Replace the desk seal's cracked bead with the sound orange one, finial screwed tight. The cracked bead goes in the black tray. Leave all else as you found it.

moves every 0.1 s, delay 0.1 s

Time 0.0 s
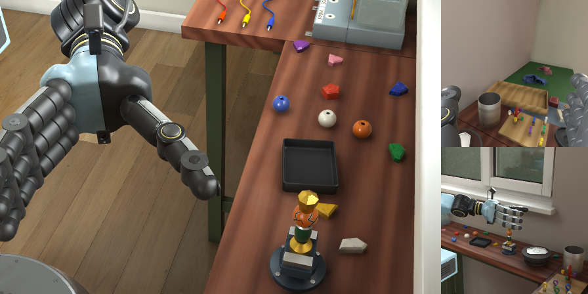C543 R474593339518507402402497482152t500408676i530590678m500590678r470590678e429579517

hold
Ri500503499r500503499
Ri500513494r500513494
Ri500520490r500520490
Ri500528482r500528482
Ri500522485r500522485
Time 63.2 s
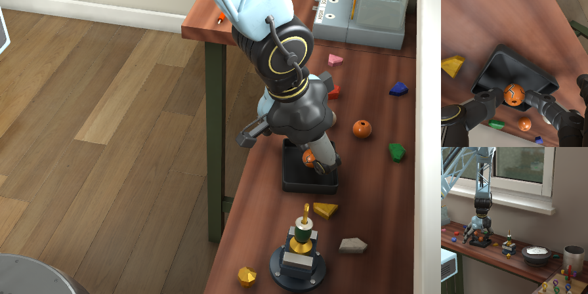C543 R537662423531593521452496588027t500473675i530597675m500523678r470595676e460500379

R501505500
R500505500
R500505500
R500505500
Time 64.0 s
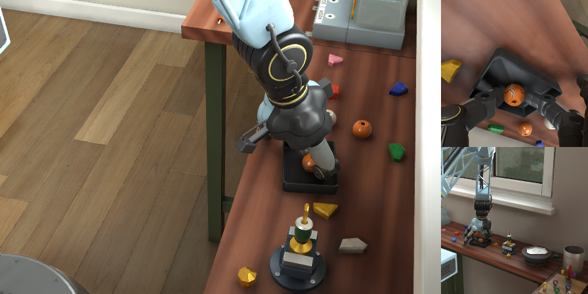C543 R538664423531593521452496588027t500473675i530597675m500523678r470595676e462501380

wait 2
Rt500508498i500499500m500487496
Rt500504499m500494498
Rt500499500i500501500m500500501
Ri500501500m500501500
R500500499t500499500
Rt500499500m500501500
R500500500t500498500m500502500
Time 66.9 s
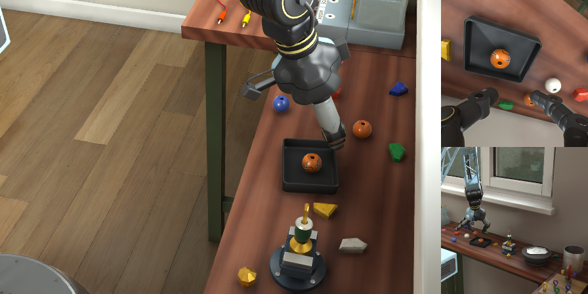C543 R545652432538592509486496599046t500464676i530624657m500533678r470624658e456492408

R512499515499516500500
R512499516499516500500e500506543
R514500517499519499500e500509544
R516501520499521498500e501512545
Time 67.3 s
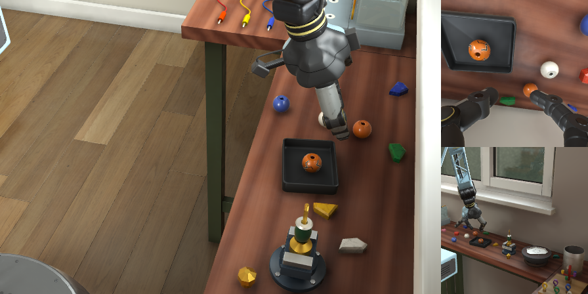C543 R550652437539592500507497600046t500464676i530624657m500533678r470624658e457494422

R515501520499522499500
R513501516499522499500
R510505511499515499500
R508511507
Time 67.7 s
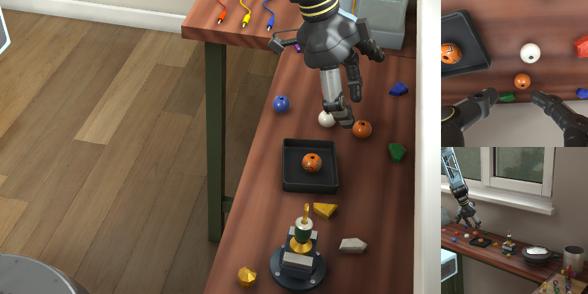C543 R556652445538592487539497592046t500464676i530624657m500534678r470624658e457499439

R505510502
hold
hold
hold
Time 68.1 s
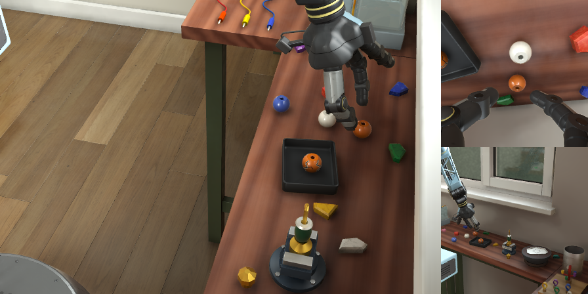C543 R559655447537591484543498590046t500464676i530624657m500534678r470624658e459503444

hold
hold
R503506500t500502500m500497500r500501499
R506513499m500495499
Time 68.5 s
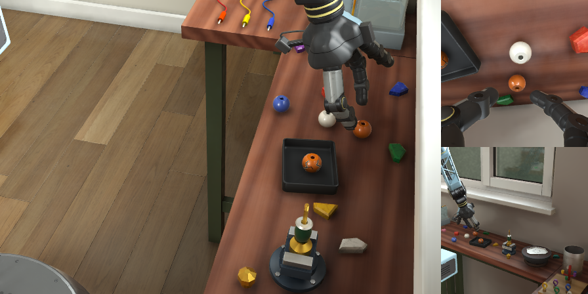C543 R559656447538591484543498590046t500464676i530624657m500534678r470624658e460504444

R508518499t500501500m500498500
R508518499t500502500m500497500
R507514499m500501500r500502498
R505511499
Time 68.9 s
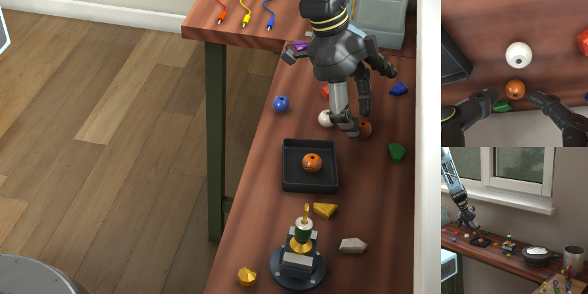C543 R562662446537591484543498590041t500466676i530624657m500530678r470623659e463509445

R503505500m500501500r500503497
R500502500
hold
Rt500501500m500499500r500502498
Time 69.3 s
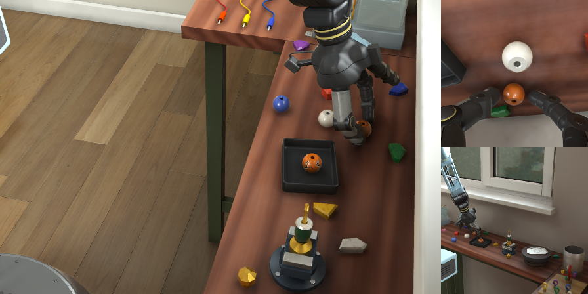C543 R563665446537591484543498590041t500467676i530624657m500531678r470622659e465511446

Rt500505500m500495500
hold
Rm500495500r500503497
Rt500504500m500495500
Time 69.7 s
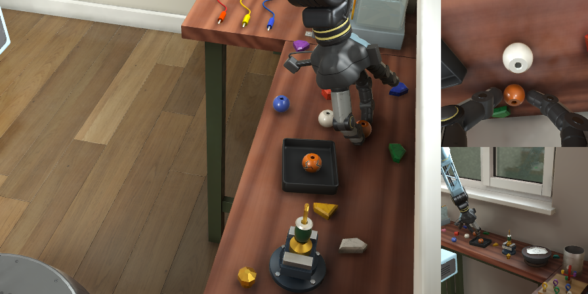C543 R563665446538591484543498590033t500471676i530624657m500527678r470621660e465511446

Rt500504500m500495500
Rt500504500
Rt500502499m500495498r500503497
Rt500506498i500496503m500490496r500499500
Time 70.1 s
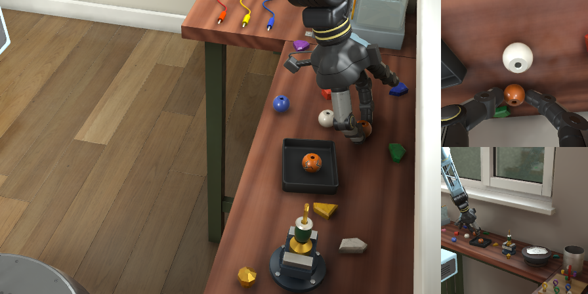C543 R563665446538591484543498590028t500473676i530624657m500525678r470621660e465511446

Rt500509497i500492507m500485495r500495504
Ri500490508r500493505
Rt500510497i500492506r500494504
Ri500493505r500496503
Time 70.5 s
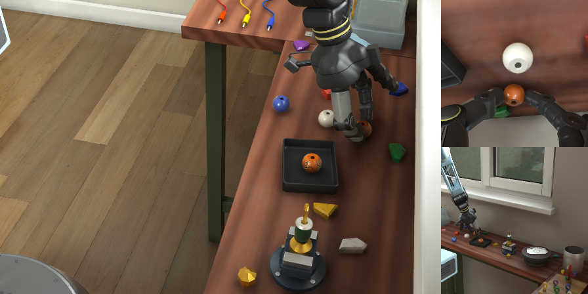C543 R563665446538591484543498590026t500473676i530614666m500523678r470609669e465511446

Ri500493505
Ri500493504r500502499
R500498500
R500491500
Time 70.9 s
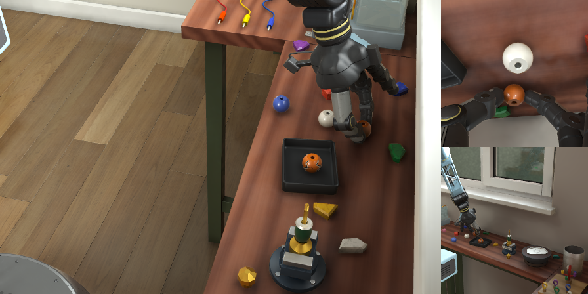C543 R563665446538591484543498590026t500473676i530606671m500523678r470608670e465511446

R500483499i500495503m500486495
R497479495i500494503r500499500
R495480490
R491483481500496500500
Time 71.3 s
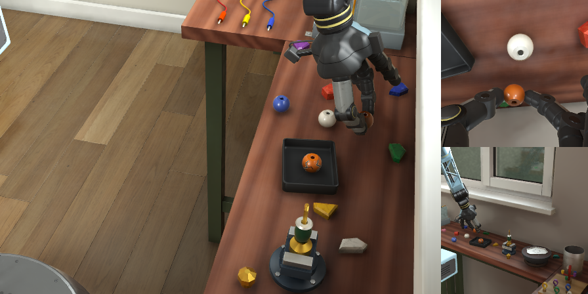C543 R562657444538591484543498590026t500473676i530600674m500523678r470607671e462505442

R487484472500492500500i500497501r500495503
R483483464500491500500i500496501r500493504
R480482459500491500500
R479481457500491501500
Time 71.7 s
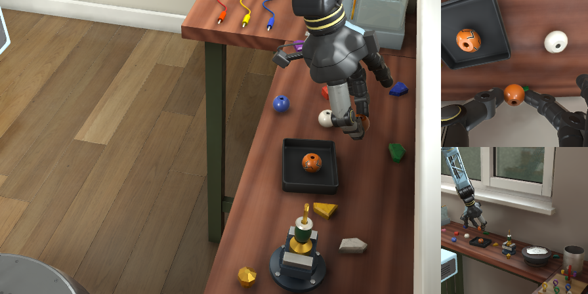C543 R556651432540591488533498594026t500474676i530596676m500523678r470602673e458498433

R479481456500491501500
R480482458501491500500i500500501r500498501e482479456
R481483460501491500500e481481460
R482484464500492501500e482484461
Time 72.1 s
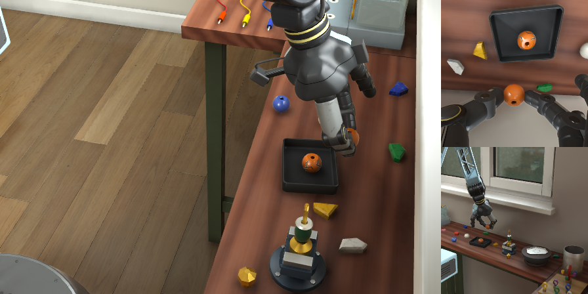C543 R547643414541591495519497598026t500474676i530595676m500523678r470600674e451488414

R484486466500493501500e482487462
R485486468500493500500e482489463
R486487470500493500500e482490465
R487487471500494501500e482492466
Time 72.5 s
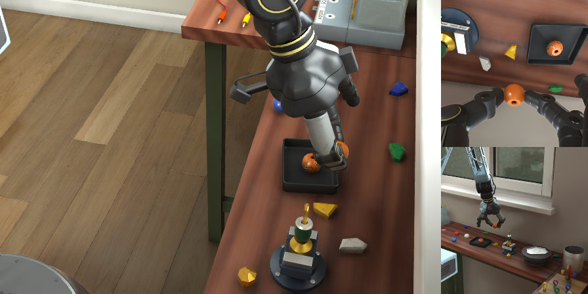C543 R540636397541591499506498600026t500474676i530595677m500523678r470599675e441480395

R486489472500494501500e481493467
R487488472501494500500e480494469
R487488472501494500500e480494470
R487488472500493500500e479495471
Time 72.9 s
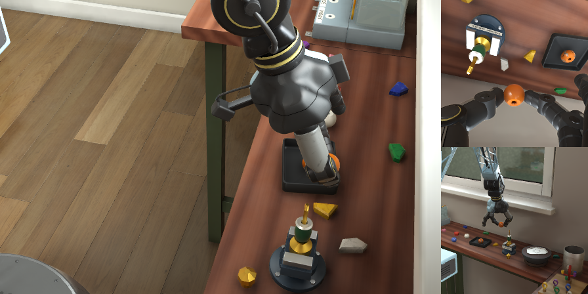C543 R534630385541591503497498600026t500474676i530595677m500523678r470599675e432477382

R486488472500493500500e478496472
R486488473500493501500e479497474
R489492476500494500500r500498500e484499478
R493501484e493502485
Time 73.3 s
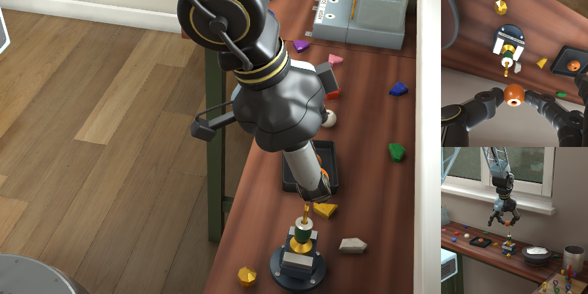C543 R529626375540591507488498599026t500474676i530595677m500523678r470599675e425476373

R496507492501499500500e501503491
Rr500498501e502502496
hold
hold
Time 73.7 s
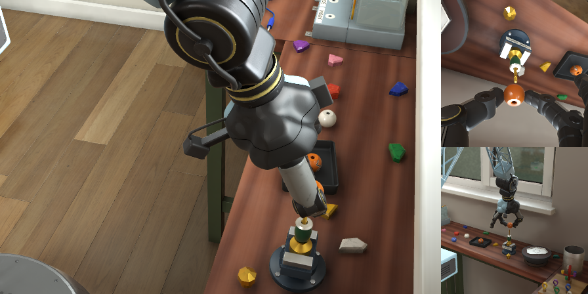C543 R527628372540591508486497599026t500474676i530595677m500523678r470596675e423477368

hold
R500501500
R500503501
R499505501499500500500
R499505501
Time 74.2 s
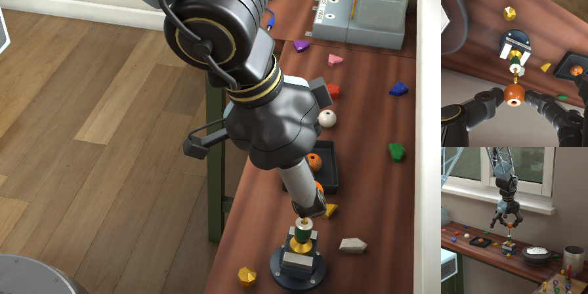C543 R527628372540591508486497599026t500474676i530595677m500523678r470595676e424477368

R499505502
R500505501
R500505500
R500505500
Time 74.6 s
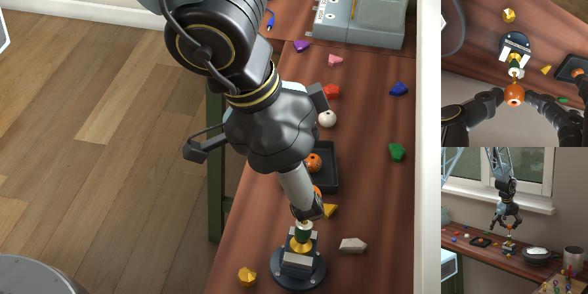C543 R527631372540591507486498599026t500474676i530595677m500523678r470595676e425478369

R500505500
R500505500
R499505500
R499505500
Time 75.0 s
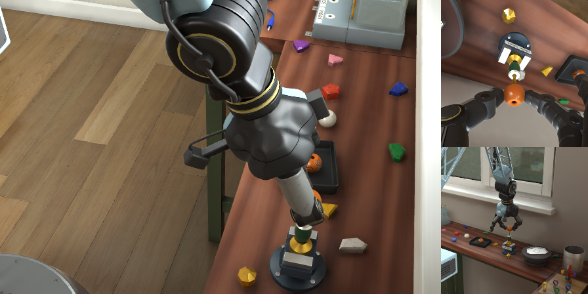C543 R527633372540591507486498599026t500474676i530595677m500523678r470595676e427479368

R500505500
R500505500
R500505500
R500505500
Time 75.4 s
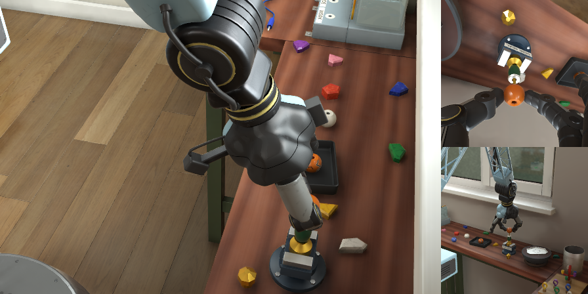C543 R527635372540591507486498599026t500474676i530595677m500523678r470595676e429480368

R500505500
R500505500
R500505500
R500505500
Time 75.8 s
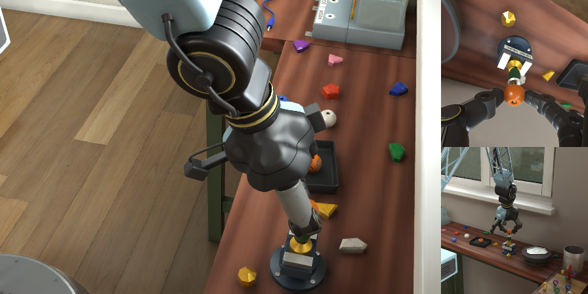C543 R527637372540591507486498599026t500474676i530595677m500523678r470595676e430481367

R500505500
R500505500
R500504500
R500500500
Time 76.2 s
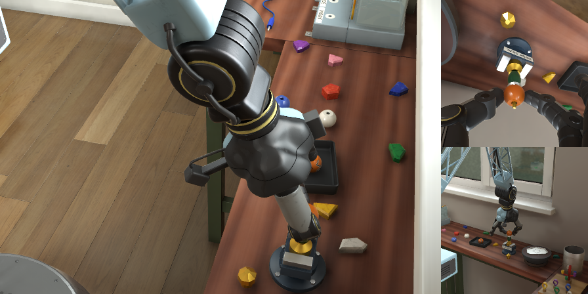C543 R527640372540591507486498599026t500474675i530595677m500523678r470595676e432482366

hold
R500500500
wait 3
Rt500507498m500490497
Rt500502499m500496499
Rt500499500m500501500
hold
Rt500499500
Rt500499500m500501500
Rt500497500m500503500
Rt500493500i500510495m500507500r500510495
